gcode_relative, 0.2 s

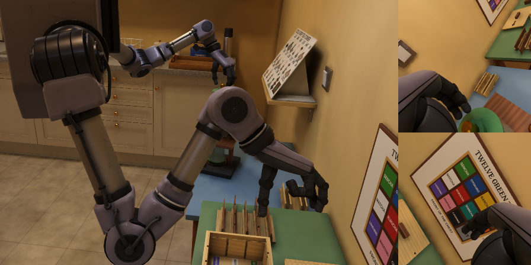R 431 -367 415, 7 -30 -95, 100 -4 8, 90, tips 15 -5 124, 25 99 125, 5 99 125, -11 40 66, -27 38 59. L 528 512 406, 3 1 -100, -68 73 -1, 43, tips 15 -17 124, 23 -75 125, 5 -75 125, -11 -40 65, -27 -38 59. Base. Camera 145 -849 792, 19 89 -40, 98 -19 5

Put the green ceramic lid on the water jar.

T2 G91 G1 X-1.3 Y7.3 Z25.7 A-1.5 B-0.1 C-1.0 S36.7
T2 M100 (thumb) 0.0 5.8 0.0
T2 M100 (index) 0.0 -3.4 0.0
T2 M100 (middle) 0.0 -2.6 0.0
T2 M100 (ring) 0.1 -0.1 2.0
T2 M100 (little) -0.1 1.5 0.7
